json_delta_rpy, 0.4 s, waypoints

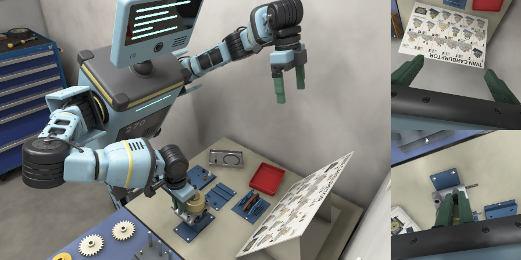R 466 -166 108, 1 10 -99, -100 7 -1, 10. L 621 125 473, 32 0 -95, 0 100 0, 110. Base. Camera 894 -598 833, -54 62 -57, 74 67 3

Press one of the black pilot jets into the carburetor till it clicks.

{"right": {"position": {"x": 2.8, "y": -0.1, "z": -2.0}, "rotation": {"roll": -0.5, "pitch": 0.3, "yaw": 0.5}, "grip": 0.00}, "left": {"position": {"x": 0.8, "y": -0.1, "z": 0.0}}, "base": {"forward": 0.0, "left": -0.4, "turn_left": 0.0}}
